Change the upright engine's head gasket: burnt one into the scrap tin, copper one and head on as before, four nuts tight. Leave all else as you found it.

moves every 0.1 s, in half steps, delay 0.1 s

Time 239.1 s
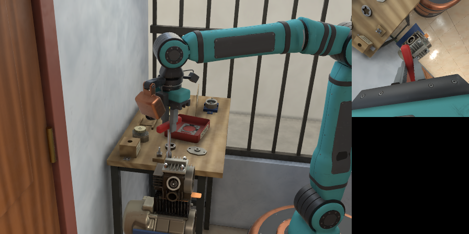C525 R496629503500600500570500429018

R502500504503646499500
R503500503503646499500
R503500505502646500500
R504500504502646500500
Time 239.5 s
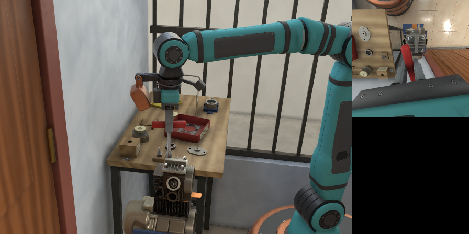C525 R496629504500600500483500401018

R503500503502646499500
R504500503502646499500
R504500502502644499500
R505500504501644498500
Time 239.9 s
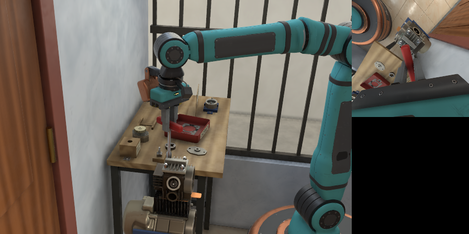C525 R496630504500600500421500438018

R505500503501644498500
R503500503501632498500
R504500502500610500500
R504500501500576500500
